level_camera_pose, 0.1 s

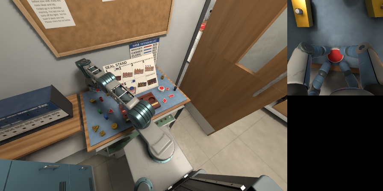R -432 661 589, -1 100 1, -99 -2 15, 37, tips 0 -28 157, 28 0 157, 0 28 158, -28 0 157. Base. Head -26 52. Camera 695, 0 79 61, 100 0 0
R392665397499600501401498515037t500500500i500500500m500500500r500500500 B500500500 E500500

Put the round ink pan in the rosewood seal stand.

R392666397498600501401498515029t500504500i495500500m500495500r505500500
